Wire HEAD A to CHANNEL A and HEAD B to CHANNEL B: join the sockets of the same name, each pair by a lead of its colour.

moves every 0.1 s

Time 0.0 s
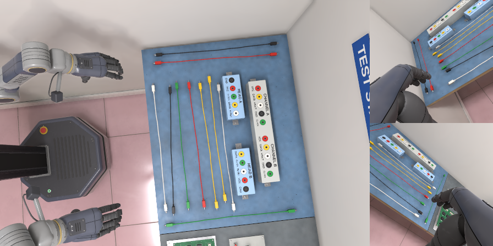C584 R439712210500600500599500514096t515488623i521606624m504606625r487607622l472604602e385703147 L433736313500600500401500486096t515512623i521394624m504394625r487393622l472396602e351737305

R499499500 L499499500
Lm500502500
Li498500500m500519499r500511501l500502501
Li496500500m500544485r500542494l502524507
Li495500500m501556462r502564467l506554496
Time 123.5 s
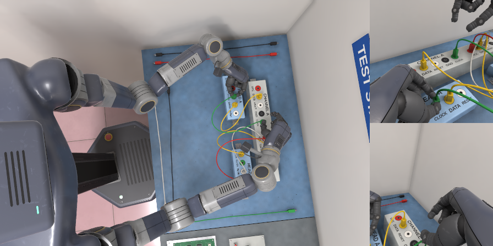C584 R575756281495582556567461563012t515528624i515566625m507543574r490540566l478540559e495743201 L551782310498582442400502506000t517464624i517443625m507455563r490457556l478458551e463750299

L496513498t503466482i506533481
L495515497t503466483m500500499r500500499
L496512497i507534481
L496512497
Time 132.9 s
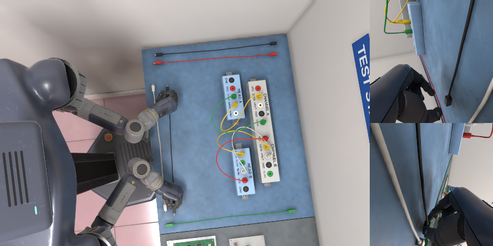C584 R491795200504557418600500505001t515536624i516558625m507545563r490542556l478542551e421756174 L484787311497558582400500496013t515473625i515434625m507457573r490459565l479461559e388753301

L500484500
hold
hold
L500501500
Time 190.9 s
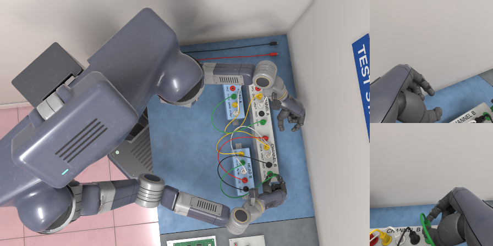C584 R582769230522571567597488480001t515535624i516558626m507545565r490543557l479541552e471744221 L593756274503575434400508505012t515473624i515434625m507457574r490460566l479461560e497756324

R499517500504504500500r499499501 L511512508500496496500
R498508499 L504507503
L500502501
hold
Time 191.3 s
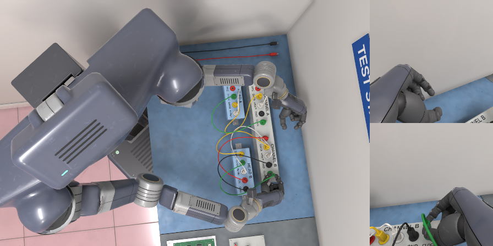C584 R582773230524569568597489477001t515535624i516558626m507545565r490542558l479541552e470745221 L596759275506575434401510502012t515473624i515434625m507457574r490460566l479461560e496757321

R499499501
hold
hold
hold
R498498500
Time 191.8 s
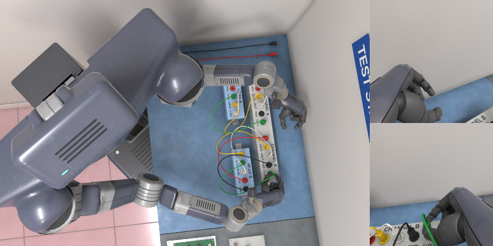C584 R583773230524569568597489477001t515535624i516558626m507545565r490542558l479541552e470745221 L596759275506575434401510502012t515473624i515434625m507457574r490460566l479461560e496757321

L498499500
R498499500
L498499500
Rt500506498i500492497
R499501500t501507498i501491497
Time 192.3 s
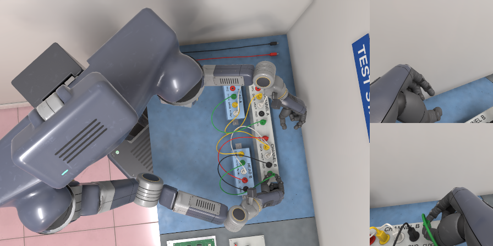C584 R582772230524569568597489477001t515535624i516558626m507545565r490542558l479541552e470745221 L596759275506575434401510502012t515473624i515434625m507457574r490460566l479461560e496757321

R499503500500500501500r500501499
R498504500t501508498m500500499
R498505500
R498506500
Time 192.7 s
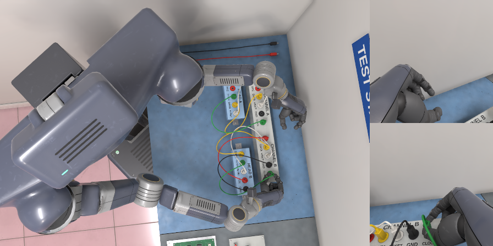C584 R582775230523569568597490477001t515535624i516557626m507545564r490543558l479541552e470745221 L596759275506575434401510502012t515473624i515434625m507457574r490460566l479461560e496757321

R498505500
R498504500499500500500
Rt501509497i501491497r500500499l500501499
Rt501511497i502489496
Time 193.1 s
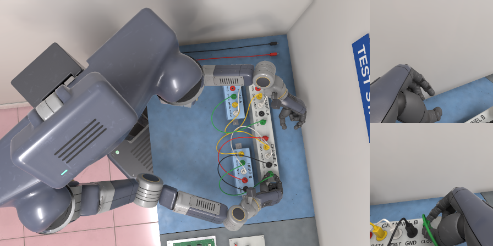C584 R582776230524570568597489477001t515535624i516557625m507545564r490543557l479541552e470745221 L595759275506575434401511502012t515473624i515434625m507457574r490460566l479461560e496757321

Rt501512496i502487495m500500499
Rt501514496i502486495r500501499
R498503501t502523491i504477490
R498505502t504534483i507467481m499500501
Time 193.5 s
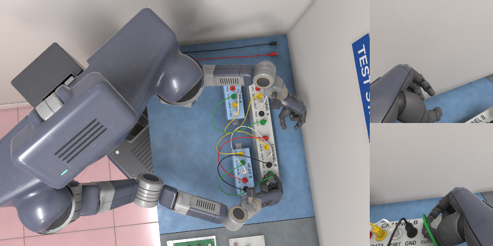C584 R582776230524570568597489477000t516535624i516557625m507545563r490543556l478542551e470745221 L596759275506575434401510502012t515473624i515434625m507457574r490460566l479461560e496757321

R497508502t504536482i507465480m499500500
R497511502
R496512503t504535482
R495511503i507464479
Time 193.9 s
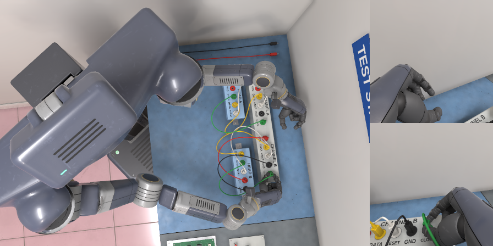C584 R582778230524569568597489477000t516537624i517557625m506545563r490543556l478542551e470745221 L595759275506575434401511502012t515473624i515434625m507457574r490460566l479461560e496757321

R495511503
R496511502
hold
hold
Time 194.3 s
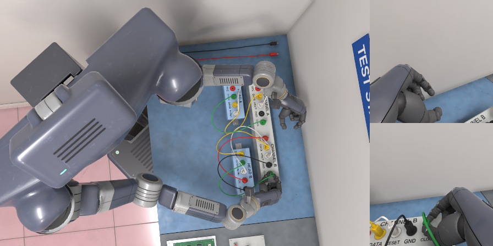C584 R582778230525569568597488477000t517537623i517557626m506545563r490543556l478542551e470745221 L595759275506575434401511502012t515473624i515434625m507457574r490460566l479461560e496757321

R496508502i507464479 L496491495503500498500
R495506501t501525489i505473486m500500502r500499501l500499501 L492483490506501496500
R495502500t499506497i501492496m500498504r500499504l501498505 L488483485507501495500
R494498498499500502500t498492501i499506500m500499509r500498505 L486485482507501495500
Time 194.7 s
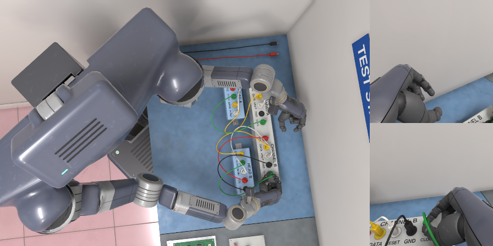C584 R582778230524569568597489477000t517537623i516558626m506544565r490542558l478541552e470745221 L593754271510579439401515504012t515473624i515434625m507457574r490460566l479461560e496757321

R492491495497501501500t498490501i499508500m500499508r500498508l501498507 L484486481506501495500
R490482491496501500500t498488501i499507499 L483487480506502495500
R486473488493502501500t499494501r500498503 L483488480506501495500
R482470484490503501500t500498500i500501500m500500502r500500502 L483490481506501494500
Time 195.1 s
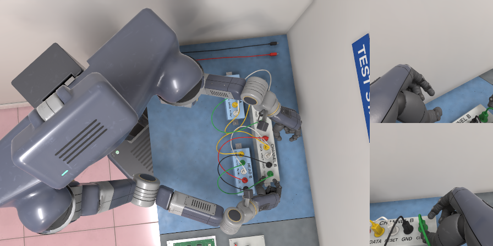C584 R578771225524574562596489475013t515527624i515566625m506543573r490540565l479539559e466748221 L587749263515584447403522508012t515473624i515434625m507457574r490460566l479461560e495759317

R476469480489504501500t500501500r500500501 L484491481506501494500
R469469476488505502500 L484491480507501495500
R465472474487505502500 L483491480507500495500
R462476473486505502500 L482491480506500495500
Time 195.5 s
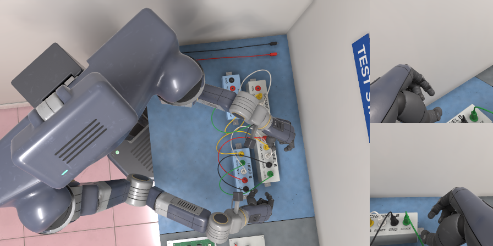C584 R566758215527585545594486470012t515528624i515566625m506543574r490540566l479539559e460752220 L580745254522587456405529511012t515473624i515434625m507457574r490460566l479461560e494760312

R460480472486505503500 L482492480506501495500
R459484472487505503500 L483493480506501494500
R459487473487505503500e487506500 L483494481505500494500
R458489472487505504500 L482494481505499494500
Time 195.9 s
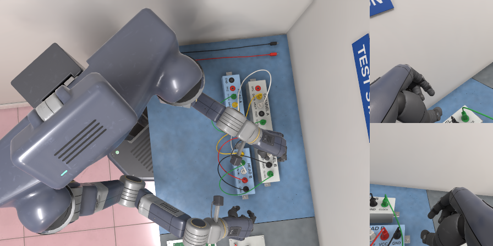C584 R548751201527593524592482466012t515528624i515566625m506543574r490540566l479539559e453755220 L573742246529588463408536514012t515473624i515434625m507457574r490460566l479461560e496760311

R457491473487505504500 L482494480506500494500
R457493473487506504500 L482494480506500495500
R457494472487506504500 L482495480505499495500
R457495472487506504500 L482495481505499494500
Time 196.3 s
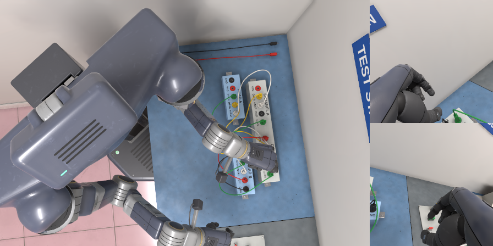C584 R529748188523597503590480461012t515528624i515566625m506543574r490540566l479539559e445758219 L566740237537588471411542517012t515473624i515434625m507457574r490460566l479461560e496761304

R457497473487506504500 L482495482505499494500
R456498474487506505500 L481496482505499494500
R456499474487506505500 L481497481505499494500
R458501475487506505500 L481498482505499494500
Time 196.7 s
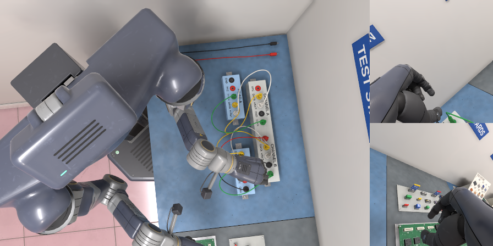C584 R510746175516597482587477456012t515528624i515566625m506543574r490540566l479539559e435761219 L558738229545587479415549519012t515473624i515434625m507457574r490460566l479461560e494762298

R462502477487506505500 L480499483505499494500
R467501481487507505500 L480499483505499494500
R474501486489506504500 L481501486505499494500
R482501491491505504500 L483503489504499494500
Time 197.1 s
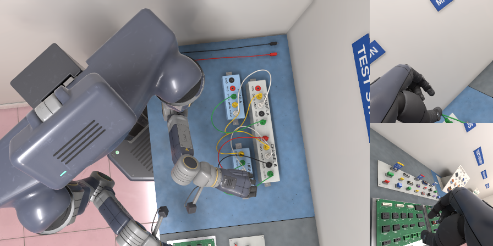C584 R495747166507593463584475453012t515528624i515566625m506543574r490540566l479539559e424762222 L550738221554583486420555522012t515473624i515434625m507457574r490460566l479461560e492762292

R491501496494503503500 L490503495
hold
R500500501 L500500501500500500500
hold
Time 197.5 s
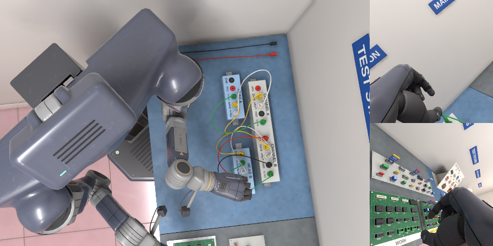C584 R493747164504591458584474452012t515528624i515566625m506543574r490540566l479539559e421762223 L548738220556582488421557522012t515473624i515434625m507457574r490460566l479461560e492762292

hold
hold
hold
L500500502
R500500502 L501500502
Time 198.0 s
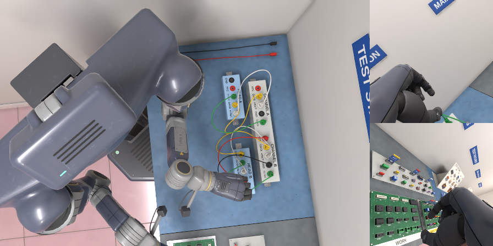C584 R493747164504591458584474452012t515528624i515566625m506543574r490540566l479539559e421762223 L548738220556582488421557522012t515473624i515434625m507457574r490460566l479461560e492762292

hold
R500500501
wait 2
B500500501
B500499506
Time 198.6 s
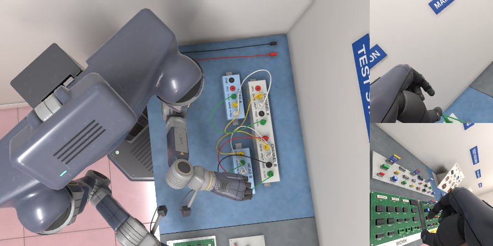C584 R493748164504591458584474452012t515528624i515566625m506543574r490540566l479539559e421762223 L548738220556582488421557522012t515473624i515434625m507457574r490460566l479461560e492762293

B500498512
B500497519
B501497525
B501496530
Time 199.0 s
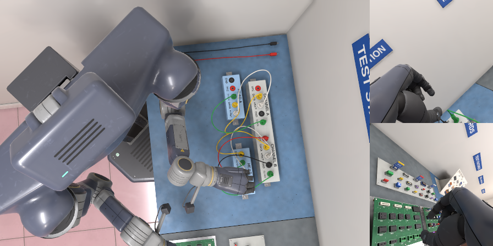C584 R499748167507591458587474458012t515528624i515566625m506543574r490540566l479539559e423762221 L550738226557582492420557517012t515473624i515434625m507457574r490460566l479461560e490762294

B501495536
B501494542
B501494547
B501493552
